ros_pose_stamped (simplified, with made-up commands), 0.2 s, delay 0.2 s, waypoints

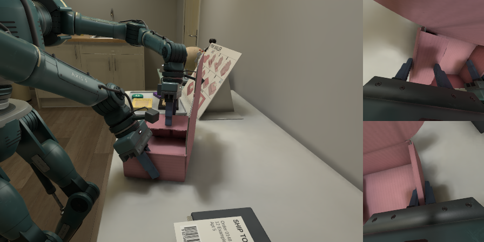R 532 -138 825, 52 0 -85, 0 -100 0, 9. L 527 76 875, 0 -21 -98, 1 -98 21, 55. Base. Camera 667 -641 1179, -13 91 -39, 99 16 3
right_pose: {position: {x: 0.5318, y: -0.1381, z: 0.8252}, orientation: {x: -0.962, y: -0.002, z: -0.271, w: 0.000}}
right_gripper: {position: 0.0093}
left_pose: {position: {x: 0.5273, y: 0.0762, z: 0.8754}, orientation: {x: 0.994, y: 0.007, z: -0.001, w: 0.107}}
left_gripper: {position: 0.0550}
base: {forward: 0.0000, left: 0.0000, turn_left: 0.000}

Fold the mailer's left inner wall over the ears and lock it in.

right_pose: {position: {x: 0.5321, y: -0.1372, z: 0.8217}, orientation: {x: -0.960, y: -0.004, z: -0.280, w: -0.002}}
right_gripper: {position: 0.0082}
left_pose: {position: {x: 0.5327, y: 0.0766, z: 0.8494}, orientation: {x: 0.994, y: 0.011, z: 0.107, w: -0.005}}
left_gripper: {position: 0.0441}
base: {forward: -0.0001, left: -0.0002, turn_left: 0.000}
